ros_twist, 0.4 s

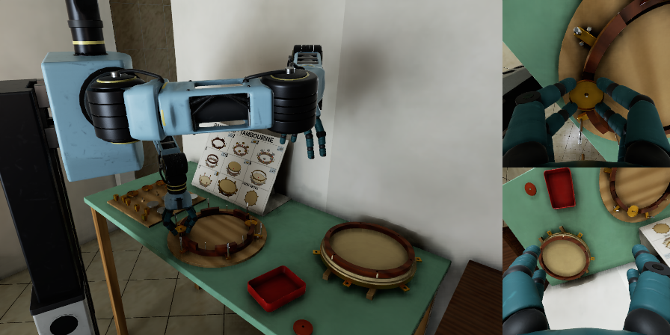R 522 -126 364, 0 0 -100, 0 100 0, 112, tips 19 -66 131, 19 66 131, -19 66 131, -19 -66 131. L 236 114 56, 0 0 -100, 99 -17 0, 24, tips 19 20 130, 19 -20 130, -19 -20 130, -19 20 130. Base. Camera 8 -817 651, 43 82 -38, 89 -46 0

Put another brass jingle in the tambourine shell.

right_twist: {linear: {x: 0.000, y: 0.000, z: 0.000}, angular: {x: 0.00, y: 0.00, z: 0.00}}
right_gripper: {position: 0.112}
right_thumb: {thumb_x: 0.000, thumb_y: 0.000, thumb_z: 0.000}
right_index: {index_x: 0.000, index_y: 0.000, index_z: 0.000}
right_middle: {middle_x: 0.000, middle_y: 0.000, middle_z: 0.000}
right_ring: {ring_x: 0.000, ring_y: 0.000, ring_z: 0.000}
left_twist: {linear: {x: 0.000, y: -0.001, z: -0.025}, angular: {x: 0.00, y: 0.00, z: 0.00}}
left_gripper: {position: 0.009}
left_thumb: {thumb_x: 0.000, thumb_y: 0.000, thumb_z: 0.000}
left_index: {index_x: 0.000, index_y: 0.000, index_z: 0.000}
left_middle: {middle_x: 0.000, middle_y: 0.000, middle_z: 0.000}
left_ring: {ring_x: 0.000, ring_y: 0.000, ring_z: 0.000}
cmd_vel: {linear: {x: 0.000, y: 0.000}, angular: {z: 0.000}}
